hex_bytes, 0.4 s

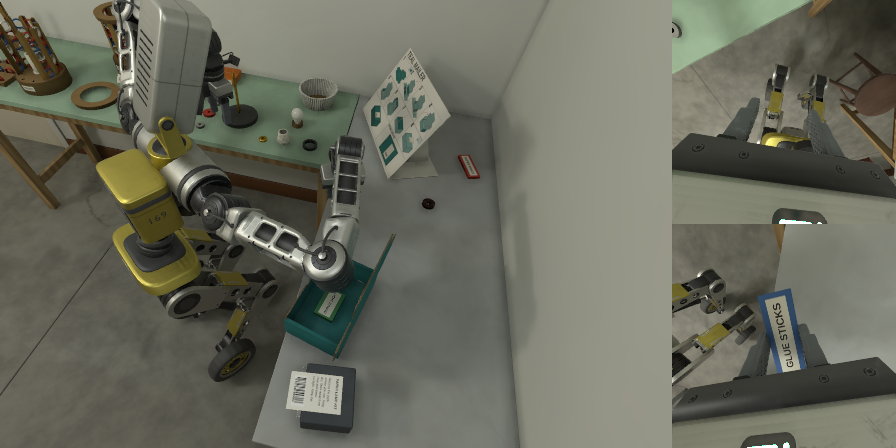R 57 752 699, -6 97 25, 98 0 21, 38. L -297 667 915, 0 100 0, 67 0 -74, 63. Base. Camera 907, 6 79 61, 100 -7 0

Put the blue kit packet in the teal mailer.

7EC8027F8800800800B0F8008008008008008006DC7DB8025BB
